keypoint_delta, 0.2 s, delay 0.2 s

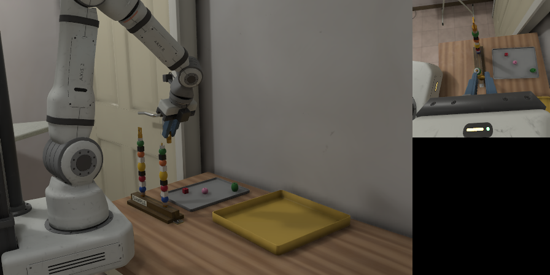R -124 334 1401, -32 87 38, 76 -1 65, 16. Base. Camera 614, -1 24 97, 100 3 0

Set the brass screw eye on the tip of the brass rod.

R492494493502499501495499496 B500500500
